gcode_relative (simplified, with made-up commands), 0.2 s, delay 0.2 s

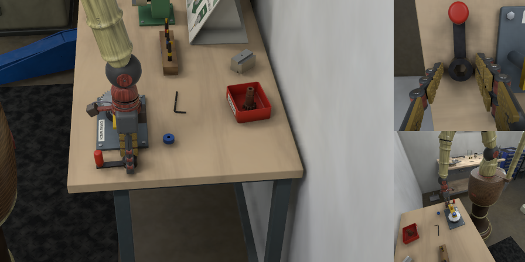R 460 -137 24, -1 0 -100, 33 94 0, 52. Camera 69 -1293 1181, 34 67 -66, 90 -44 1

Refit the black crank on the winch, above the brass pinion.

G91 G1 X0.0 Y0.0 Z0.0 A0.0 B0.0 C0.0 S26.2
